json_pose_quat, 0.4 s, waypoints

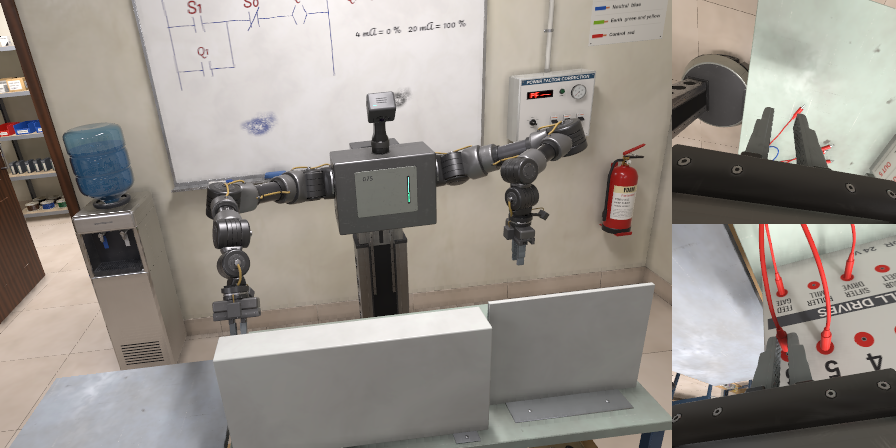R 710 -480 231, 50 -1 -87, 2 100 0, 10. L 400 360 212, 0 0 -100, 100 0 0, 24. Base. Camera 1724 -261 960, -92 4 -39, 8 99 -9
{"right": {"position": [0.710, -0.480, 0.231], "rotation": [0.259, 0.008, 0.966, -0.004], "gripper": 0.010}, "left": {"position": [0.400, 0.360, 0.212], "rotation": [0.001, -0.707, -0.707, 0.001], "gripper": 0.024}, "base": [0.000, 0.000, 0.000]}

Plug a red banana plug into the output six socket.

{"right": {"position": [0.720, -0.481, 0.231], "gripper": 0.000}}
